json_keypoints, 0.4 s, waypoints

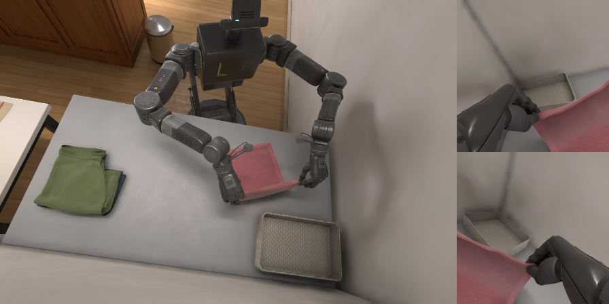R 703 -132 217, 21 27 -94, 98 2 22, 0, tips 15 41 124, 22 52 126, 2 49 124, -13 47 122, -27 49 109. L 708 127 217, 21 -27 -94, -98 1 -22, 0, tips 15 -41 124, 22 -51 126, 3 -51 126, -12 -47 122, -28 -49 109. Base. Camera 813 -310 1039, -33 20 -92, 25 96 12
{"right": {"points": [678.1, -163.9, 329.9, 692.9, -131.9, 214.8, 712.5, -131.6, 219.2], "thumb": [15.5, 41.2, 123.6], "index": [22.4, 51.9, 126.2], "middle": [2.4, 48.7, 124.4], "ring": [-12.6, 46.7, 122.0], "little": [-27.4, 48.6, 109.3]}, "left": {"points": [683.3, 159.7, 330.2, 698.7, 127.5, 215.2, 718.2, 127.4, 219.6], "thumb": [14.6, -41.2, 124.2], "index": [22.2, -51.1, 125.9], "middle": [2.9, -51.2, 125.5], "ring": [-12.4, -47.1, 121.9], "little": [-27.8, -49.1, 109.1]}, "base": [0.0, 0.0, 0.000]}

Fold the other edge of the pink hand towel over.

{"right": {"points": [724.5, -164.4, 288.7, 734.8, -132.6, 173.0, 754.5, -132.0, 176.6], "thumb": [20.6, 77.8, 101.9], "index": [17.8, 26.1, 112.8], "middle": [4.9, 40.2, 119.1], "ring": [-12.6, 46.6, 122.1], "little": [-28.0, 48.6, 109.2]}, "left": {"points": [729.8, 159.9, 288.4, 740.6, 128.5, 172.7, 760.3, 128.2, 176.3], "thumb": [20.7, -80.4, 101.4], "index": [18.0, -25.9, 113.3], "middle": [4.9, -39.5, 119.5], "ring": [-12.4, -47.0, 121.9], "little": [-27.8, -49.0, 109.1]}, "base": [0.1, 0.0, 0.000]}
